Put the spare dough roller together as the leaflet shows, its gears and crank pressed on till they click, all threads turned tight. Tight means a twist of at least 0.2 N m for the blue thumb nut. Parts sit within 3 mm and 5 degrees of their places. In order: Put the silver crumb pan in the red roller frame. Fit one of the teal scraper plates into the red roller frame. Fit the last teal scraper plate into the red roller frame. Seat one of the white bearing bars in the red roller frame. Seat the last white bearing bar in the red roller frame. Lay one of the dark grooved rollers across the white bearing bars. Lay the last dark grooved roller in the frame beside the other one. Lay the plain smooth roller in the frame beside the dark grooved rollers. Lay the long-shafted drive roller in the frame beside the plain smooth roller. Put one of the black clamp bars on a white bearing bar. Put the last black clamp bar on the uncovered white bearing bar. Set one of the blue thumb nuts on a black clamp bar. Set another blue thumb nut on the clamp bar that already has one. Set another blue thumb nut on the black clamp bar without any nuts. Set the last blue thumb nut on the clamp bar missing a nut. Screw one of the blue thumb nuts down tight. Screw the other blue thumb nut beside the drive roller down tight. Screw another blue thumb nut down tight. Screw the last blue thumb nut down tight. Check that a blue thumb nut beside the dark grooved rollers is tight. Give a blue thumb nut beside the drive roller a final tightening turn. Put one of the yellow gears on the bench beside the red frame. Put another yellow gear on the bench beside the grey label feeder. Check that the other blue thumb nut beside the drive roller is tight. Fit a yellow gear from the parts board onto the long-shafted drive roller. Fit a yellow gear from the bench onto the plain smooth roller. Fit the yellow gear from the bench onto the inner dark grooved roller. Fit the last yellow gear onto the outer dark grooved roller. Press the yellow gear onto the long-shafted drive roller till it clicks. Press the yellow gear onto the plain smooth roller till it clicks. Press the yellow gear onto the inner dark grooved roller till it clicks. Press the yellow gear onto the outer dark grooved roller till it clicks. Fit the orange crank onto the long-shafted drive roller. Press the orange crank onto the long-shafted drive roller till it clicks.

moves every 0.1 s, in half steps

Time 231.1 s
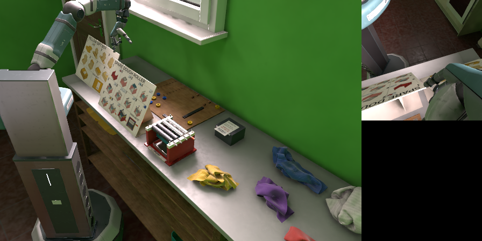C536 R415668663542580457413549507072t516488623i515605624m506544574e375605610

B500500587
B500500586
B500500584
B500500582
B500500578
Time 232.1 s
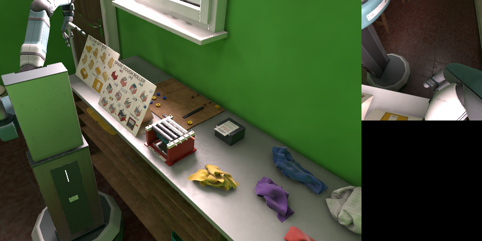C536 R346668684558580483421549463072t516488623i515605624m506544574e335606618

R502500499 B500500541
B500500534
B500500526
R503500501 B500500518
R504500500 B500500509
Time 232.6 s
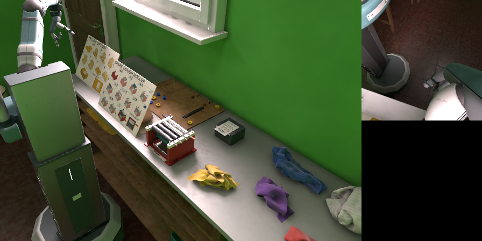C536 R330668684559580490426549454072t516488623i515605624m506544574e326606617

B497500503
B488500499
B475500499
B462500500
B452500500
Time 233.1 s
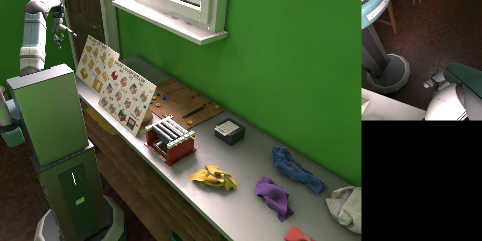C536 R337668675559580490426549454072t516488623i515605624m506544574e332606610

B444500500
B437500501
B433500501
B431500501
B432500501
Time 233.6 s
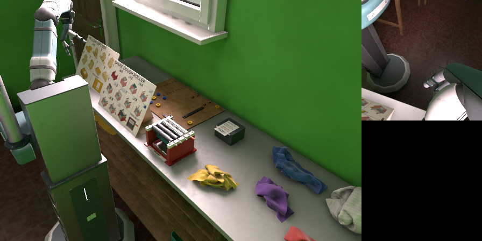C536 R356668652559580490426549454072t516488623i515605624m506544574e352605585

B436500501
B442500500
B450500500
B460500500
B472500500
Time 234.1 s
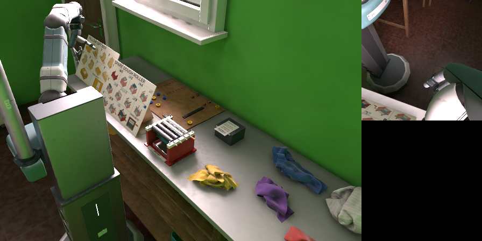C536 R375668629559580490426549454072t516488623i515605624m506544574e370605563

B485500500
B496500498
B501500493
B501500484
B500500475
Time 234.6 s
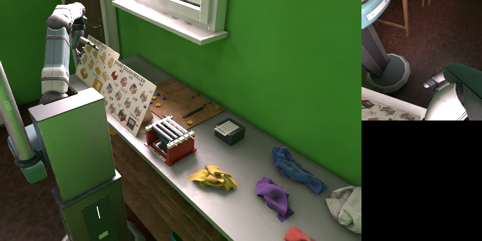C536 R379668628559580488425549456072t516488623i515605624m506544574e374605561

R506498498 B499500466
B500500458
B500500450
B500500443
R503500501 B500500437
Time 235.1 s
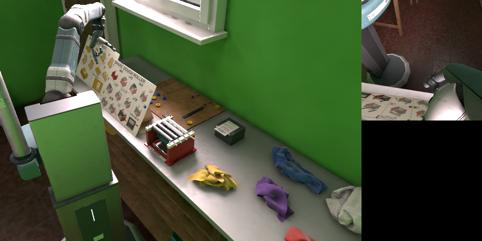C536 R404668627556580479419549469072t516488623i515605624m506544574e386605562

B500500431
B500500426
B500500422
R502500499 B500500419
B500500415
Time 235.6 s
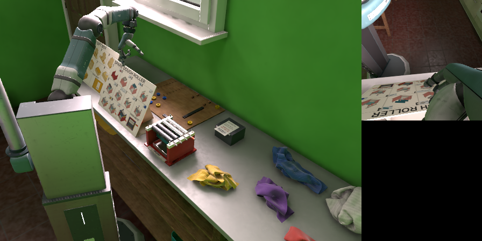C536 R442668617548580464413549493072t516488623i515605624m506544574e406606560

B500500413
B500500413
B500500413
B500500413
B500500415
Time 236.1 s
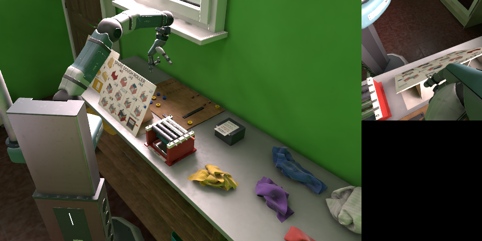C536 R480668593535580451415549520072t516488623i515605624m506544574e428606550

B500500418
B500500422
B500500426
B500500431
B500500437
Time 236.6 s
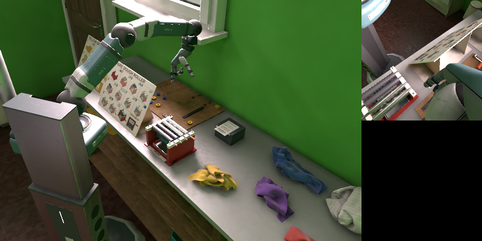C536 R506668565520580444423549542072t516488623i515605624m506544574e444606536

R498500502 B500500444
B500500451
B500500458
B500500466
B500500475
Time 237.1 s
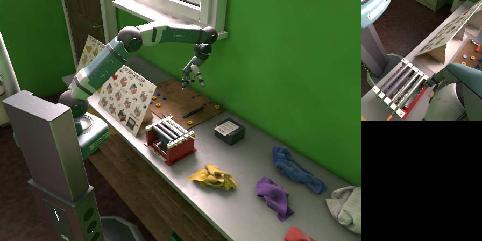C536 R516668545511580441431549553072t516488623i515605624m506544574e452605526

R498500502 B500500484
R498500504 B500500492
B506500498
B517500500
B524500500
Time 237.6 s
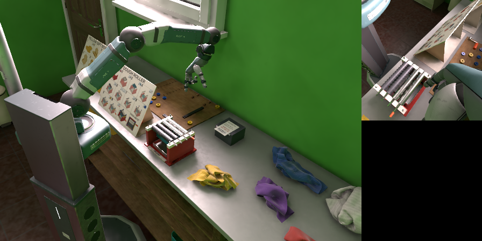C536 R519668546510580441432549555072t516488623i515605624m506544574e455605527

B520500500
hold
hold
hold
hold
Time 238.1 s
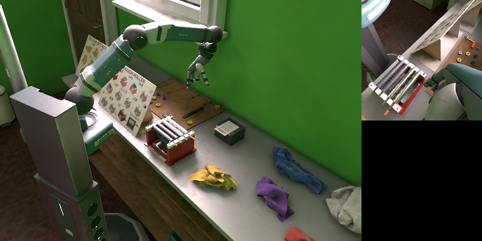C536 R521668549510580441432549555072t516488623i515605624m506544574e457605531

hold
hold
R498498498
hold
hold
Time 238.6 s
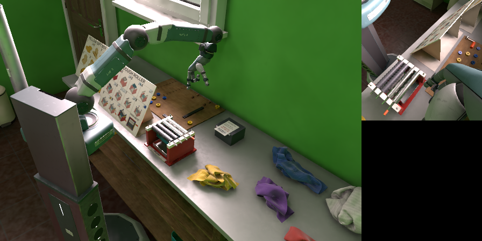C536 R521668550510580441432549554072t516488623i515605624m506544574e457605531

hold
hold
hold
hold
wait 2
R494524514502488504500t500515502i500490502
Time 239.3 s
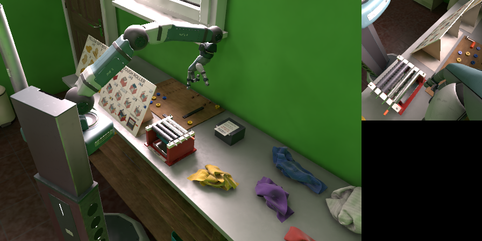C536 R521669550510580441432549554072t516488623i515605624m506544574e457605531

R486552530504474508500t500518498i500489501
R476580548506460512500t499517496i500487500
R471594556508452516500t499512489i500489493
R467602558508448518500t500511485i500487485
R467606558510448520500t501512488i501488484
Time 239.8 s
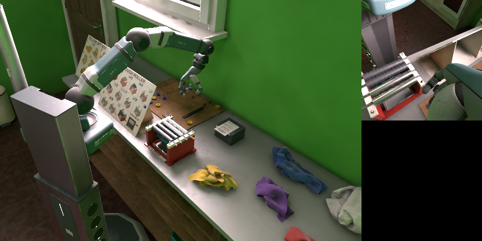C536 R516688562519585451412538530037t515512614i515584619m506544574e458611539

R465608556510448520500t501513492i501490489
R462608554510448520500t501509497i501490496
R460606554510450520500t500499499i500499499
R460606552510450522500t500501499i500496498m500500498
R460606550510450522500t501500500i500497500m500500501
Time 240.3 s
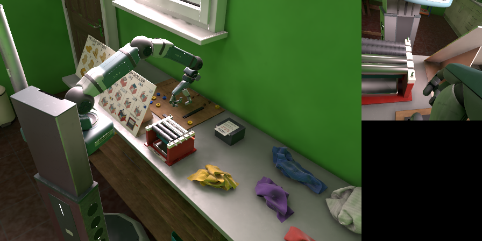C536 R504719579521593470403517484021t516522606i517572607m506544573e459624552

R458606550512450524500t501502500
R456604548510452524500i500499500m500500501
R458598544510456522500t500504499i501496499m500500498
R466582536508464518500t499500500i500498500m500499500
R476558526506474514500t500503499i501495499m500500498
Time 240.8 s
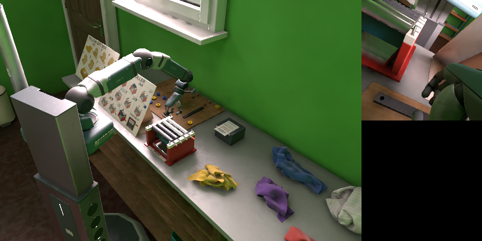C536 R494744591511598484414501450016t517525606i517567607m507543574e458643563

R486532512504486508500t500500501i500502501m500500501
hold
hold
R502498500
R502500500500500500500
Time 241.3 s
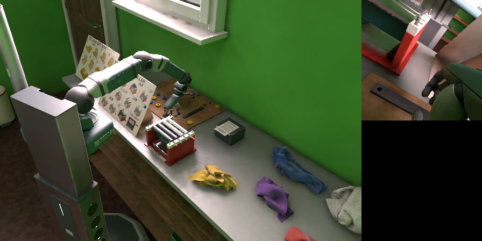C536 R493747592510598485416500446017t517525607i517569608m506544574e458647565

R500500500
R500502500
R500514500
R500530498
R500536498
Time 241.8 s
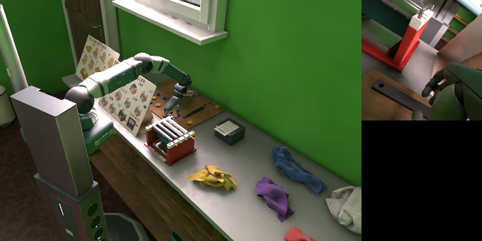C536 R493751592509598485416500446017t517525607i517569608m506544574e458649565

R500532500
R500520500
hold
hold
Rt500505500i500495500
hold
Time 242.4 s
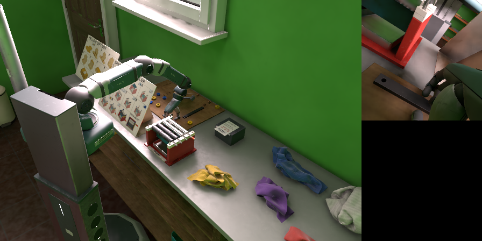C536 R493753592510598485416500446016t517525606i517569608m506544574e458653565

Ri500495500
Ri500495500
hold
Rt500497500i501495500
Ri501495500
